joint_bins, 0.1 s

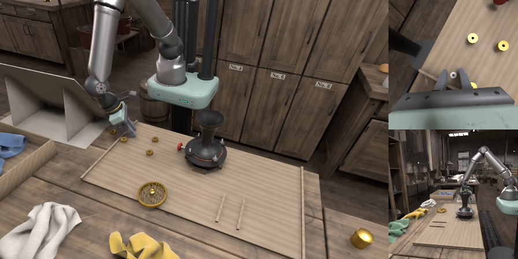R joints 13 34 6 119 22 46 32, 428 19 25, -23 36 -91, 84 54 0, 28. Torso joints 538. Camera 1011 462 610, -74 -24 -62, -36 93 6

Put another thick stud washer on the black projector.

128 128 128 128 128 128 128 0 128
